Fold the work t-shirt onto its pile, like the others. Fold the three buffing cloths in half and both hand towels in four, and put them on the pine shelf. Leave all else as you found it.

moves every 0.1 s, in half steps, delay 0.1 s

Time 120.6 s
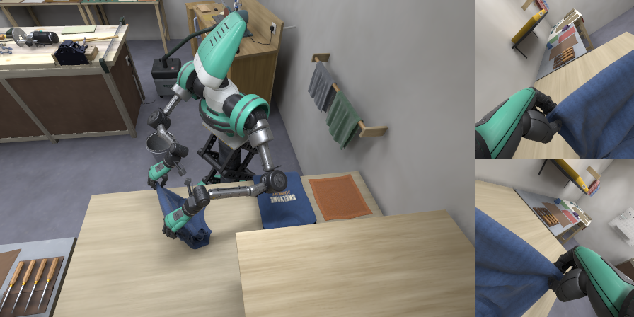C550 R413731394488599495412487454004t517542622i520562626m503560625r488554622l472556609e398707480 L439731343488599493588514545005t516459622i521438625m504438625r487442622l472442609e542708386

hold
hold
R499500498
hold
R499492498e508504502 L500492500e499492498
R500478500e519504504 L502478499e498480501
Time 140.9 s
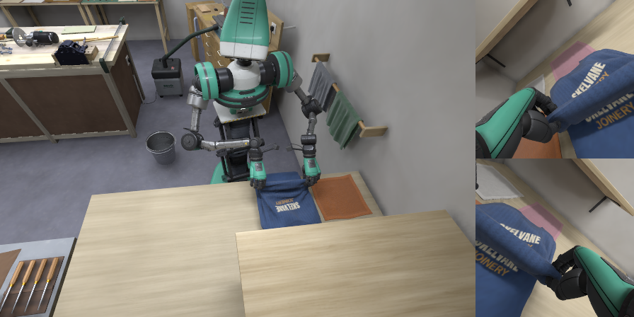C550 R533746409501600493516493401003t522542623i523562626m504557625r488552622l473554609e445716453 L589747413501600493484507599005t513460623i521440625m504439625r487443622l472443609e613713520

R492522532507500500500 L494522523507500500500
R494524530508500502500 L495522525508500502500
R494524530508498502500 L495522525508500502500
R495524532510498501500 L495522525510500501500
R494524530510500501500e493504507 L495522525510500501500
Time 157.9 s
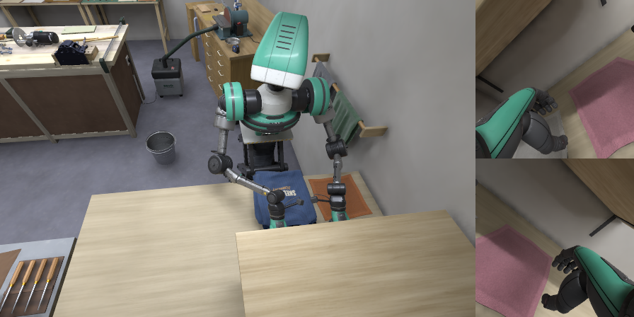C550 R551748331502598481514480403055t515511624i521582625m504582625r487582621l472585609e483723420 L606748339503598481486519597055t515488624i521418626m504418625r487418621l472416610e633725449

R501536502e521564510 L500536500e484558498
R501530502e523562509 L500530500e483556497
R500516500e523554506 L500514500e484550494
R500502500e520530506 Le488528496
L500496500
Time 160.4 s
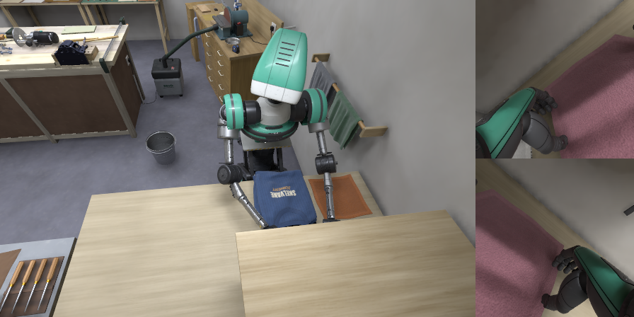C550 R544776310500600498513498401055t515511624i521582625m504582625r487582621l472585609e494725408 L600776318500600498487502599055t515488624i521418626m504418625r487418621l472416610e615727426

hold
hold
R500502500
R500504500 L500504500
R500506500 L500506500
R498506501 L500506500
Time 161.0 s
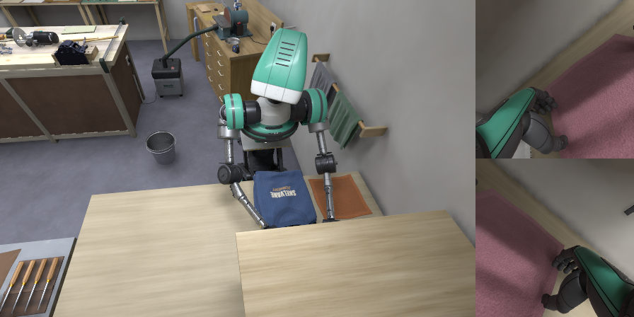C550 R544776310500600498513498401055t515511624i521582625m504582625r487582621l472585609e494725408 L600777318500600498487502599055t515488624i521418626m504418625r487418621l472416610e615727426

R498506501 L500506500
R500506500 L498506501
R500508500 L498506501
R500508500 L500508500
L500508500t501501500
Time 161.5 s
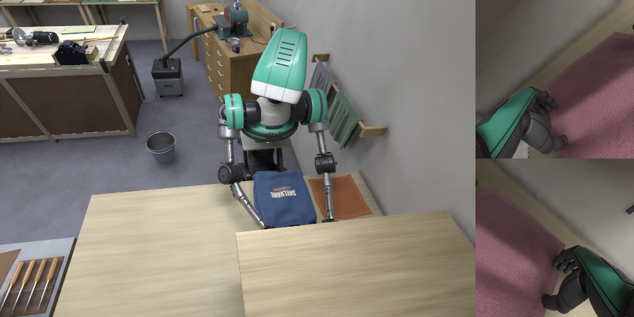C550 R544777310500600498513498401056t515511624i521582625m504582625r487582621l472585609e495725408 L600778318500600498487502599055t514488624i521418626m504418625r487418621l472416610e615728426

L500508500
hold
R498508501t501500501i500501500
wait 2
Rt501502500i500498500m500498500r500498500l500498500 Lt501498500i500502500m500502500r500502500l501501500
Rt501506499i500497500r500494500l500494500 L502510499t501494500i500503500r500505500l501505500
Rt501513499i500493500m500497500 Lt501487499i500506500m500503500r500505500
Rt501519497i500490499m500495499r500496500l500496500 Lt502481498i500509499m500505499r500504500l500504500
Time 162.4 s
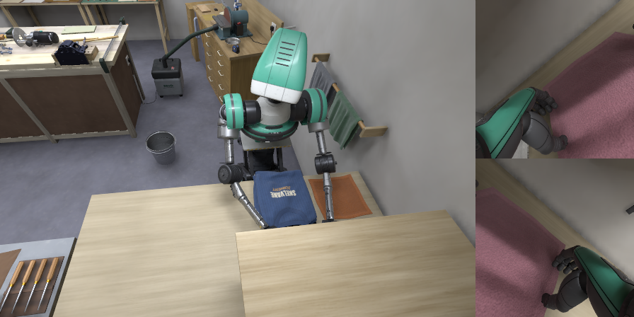C550 R544777311500600498513498401053t515513624i521581625m504581625r487580622l472582609e495725408 L600778318500600498487502599054t514488624i521419626m504419625r487420621l473417610e614727426

Rt501518497i500490499m500494499r500497500l500496500 Lt502481497i500510499m500506499r500504500l500504500
Rt501510498m500494499r500495500l500495500 L501508502t501489498m500506499r500506500l500505500
R499508498t500501500m500496500r500494500l500494500 Lt500497500m500505500r500507500l500507500
Rt500497502m500497501r500494500l501495500 L501508502t499503501r500506500l500506500
Rt499495502i500500501l501496500 Lt499504502m500502501r500504500
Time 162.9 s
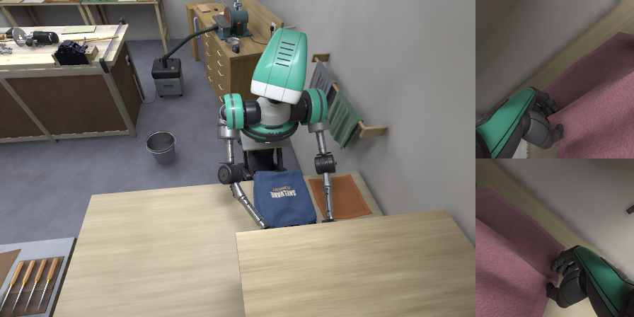C550 R544778310500600498513498401026t516531622i521571624m504574624r487572622l472574609e495725408 L600779318500600497487503599026t516469622i521428625m504426624r487428621l473426610e614728426

Ri500500501r500497500l500497500 Lt499505502r500503500l500503500
R498510501m500499500r500498500l500497500 Li500501500
Rt499495501i500501500r500500501l500501500 Lt500506501i500499500r500499500l500499500
Rt499492501i500503500m500502500r500505500l500505500 Lt500509501i500497501m500498500r500495500l500495500
Rt499489501i500505500m500503500r500508500l500508500 Lt500511501i500495500m500497500r500492500l500492500
Rt500489501l500507500 Lt500511501i500496500m500497500r500493500
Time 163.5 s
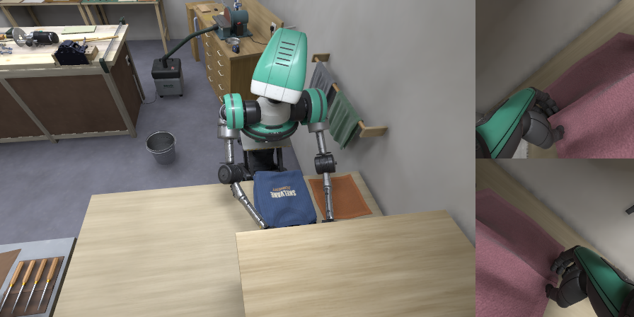C550 R544778310500600497513497401028t515528623i521571625m504572625r487569622l472571609e495725408 L600779318500600497487503599029t515472623i521429625m504428625r487431621l473429610e614727426

Rt500490502i500504501m500503501 Lt500510501i500496500m500497500
Rt500493502i500501501m500500501r500499500l500499500 Lt499507501i500500501m500500501r500501500l500501500
Lt500503501i500498501m500499501l500500499
Rt500494501i500499500 Lt500496500i500502500m500501500r500505500l500505500
Rm500499500 Lt501490499i500504499m500502499l500504500
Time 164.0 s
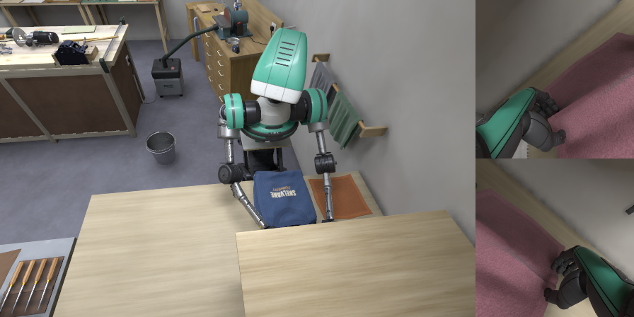C550 R544777310500600497514497401038t515522624i521575626m504575626r487574622l472576610e495725408 L600779318500600497487503599039t515479624i521425626m504425625r487426621l473424609e614727426

R499510503t500498501i500496500m500497500r500497500l500499500 L503512501t501486498i500507499m500504499r500503500
Rt500503499i500497499m500498499r500494500l500494500 Lt502479495i500510498m500506499r500502500l500502500
Rt501511498i500493499m500497499r500494500 L503510501i500509498m500506499r500502500l500502500
Rt502516496i500491498m500496499l500495500 Lt500493498i500506499r500504500l500504500
R497510499t502516496m500496499r500498500 Lt499502501i500502500m500503500r500504500l500504500
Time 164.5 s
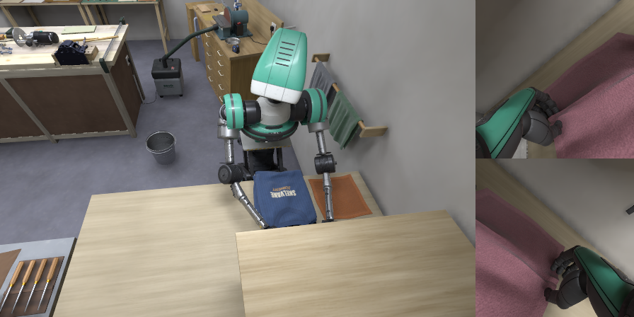C550 R544778311500600498513498401033t514524624i521571625m504572625r487569622l472571610e495725408 L600779318500600497487503599012t517459620i521434624m504431624r487430621l472428609e614727426

Rt502518495i500490498m500494499r500498500l500498500 Lt499506502i500500501m500501501r500504500l500504500
Rt501509498i500493499r500497500l500497500 Lt499506502i500499501
Rt500502500i500496499r500497500l500496500 L501510502t499506502r500502500l500502500
R498508501t499497502i500498500m500499501r500496500l500496500 Lt500506502i500498501
R498510501t499495502i500499500l500497500 Lt500505502r500501500l500501500
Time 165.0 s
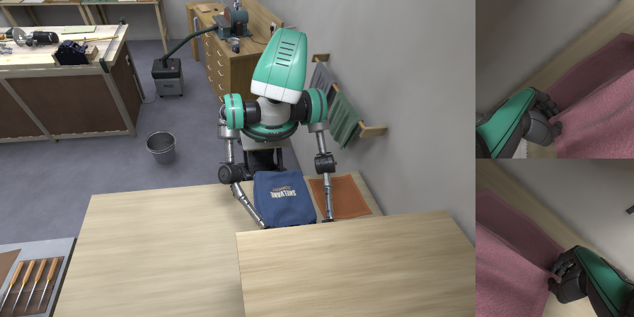C550 R544778310500600497513497401008t517541620i521563624m504565624r488565622l472567610e495725408 L600779318500600497487503599014t516463622i521435624m504433624r487436621l472433609e614728426

Rt499494502m500500501 Lt500505502r500501500
Rt499494502i500500501r500498500l500498500 Ll500501500
L502510503
Rt499495502i500501501r500501500l501500500 Lt500505501
R498512501t499493502m500500501r500504500l501504500 Li500500501m500501501r500499500l500499500
Rt499493502m500499501 L503510501t500502500i500499500m500499500r500501500l500500499
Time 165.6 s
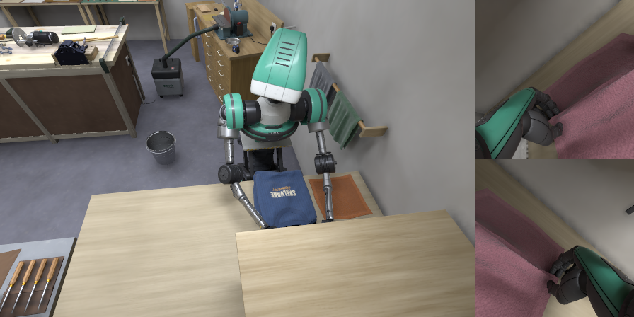C550 R544778310500600497513497401013t516536623i521563625m504565624r488561622l472563610e495725408 L600779318500600497487503599017t515466623i521434625m504433625r487437621l472435609e614728426

Rt499492502i500502501 Lt500494499i500503499m500501500
R497512502t499492502 Lt501487496i500507498m500504499l500501500
R497512502t500496501i500499500m500498500r500498500l500498500 Lt502482494i500510497m500505498
Rt500502500i500498500r500493500l500494500 Lt502480492i499512497m500506498
R498510501t501509498i500495499m500497499 L501510502i499511497m500505499r500501500l500501500
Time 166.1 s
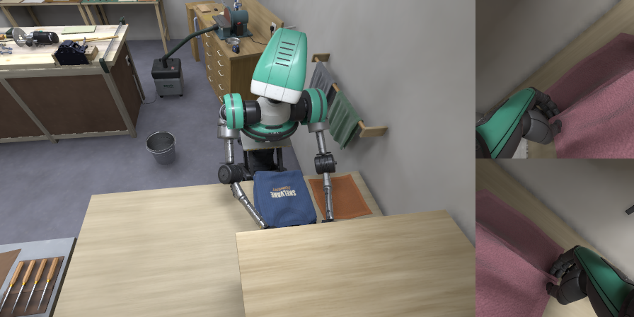C550 R544778310500600497514497401016t515533624i521563625m504564625r488564622l473566610e495725408 L600779318500600497487503599007t516458621i521438624m504435624r487438621l472435609e614728426

Rt501513496i500492498m500497499l500496500
Rt501513496i499492498m500496499r500498500l500497500 Lt502484493i500512496m501505499r500502500l500502500
Rt502516494i499490496m500495498 Lt502483492i500513496m501506498l500502500
R498510501t502517493i499489496m500495498r500499500 Lr500502500l500502500
Rt503522490i500486495m500494498r500498500l500499500 Lt502482492
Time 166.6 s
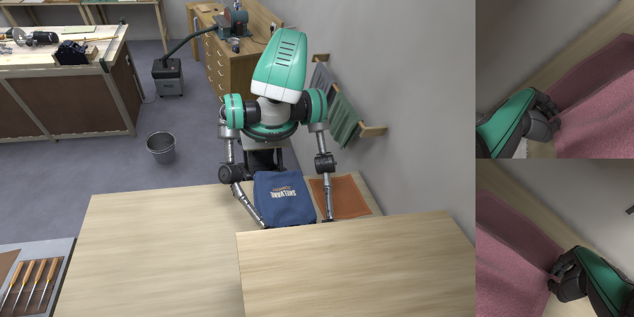C550 R544778310500600497514497401005t516540622i521559625m504560624r487557622l473559610e495725408 L600779318500600497487503599003t516456621i521438624m504437624r487440621l472438609e614728426

Li499514495m500506498l500501500
Rt503522490 Lt502482491r500501500
Ri499485495m501494498l500499500 Lt502482491l500501500
R498512501t502522490r500499500l500498500 Lm500507498
hold
Rt502523489i499484494m500493498r500498500
Rl500499500 Lr500501500l501501500
Ri498484494
R498512501t502524489m500493497 L503512501i500515495
hold
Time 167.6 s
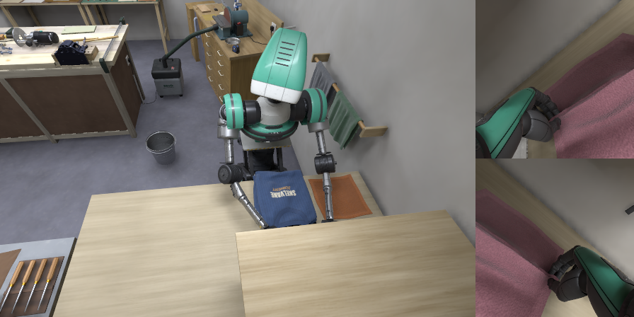C550 R544778310500600497513497401002t516541622i521559625m504558625r487553622l472556610e495726408 L600779318500600497487503599003t516456621i520438625m504438624r487442621l473440609e614728426

Ri499483494l500499500 L503510501t502481491
R497504502501502502500r500499500 L501502502
R495494503500502500500m501493497 L502490503500500500500
R494480506497500499500t503525488 L503474508497500499500m500507498
R498464511496500501500m500493497l500499500 L500458512496500498500i499515495l500501500
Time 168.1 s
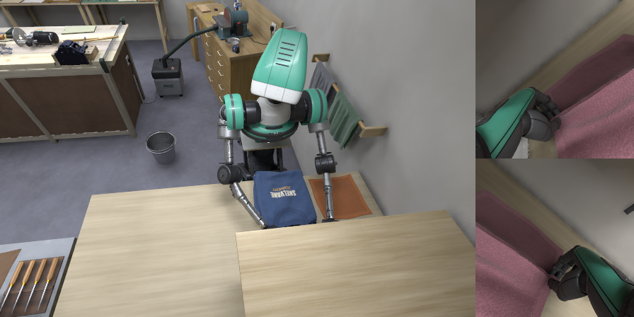C550 R544777311500600497513497401002t515541623i520559626m504557625r487553622l472555610e494726408 L600777318500600497487503599002t516456621i521438625m504438625r487442621l473440609e615728427

R498454516496500501500 L499452517496500498500r500501500e525506512
R496456519494500499500 L499452520494500499500t502480490i499516495m501507497e528504513
R495458522494500499500i500482493 L498456523494500499500
R496458524494502499500r500499500 L496460524496500501500
R495464529496500501500i499482493m501492497 L497462528496500501500t502479490i499516494m500508497r500501500l500501500
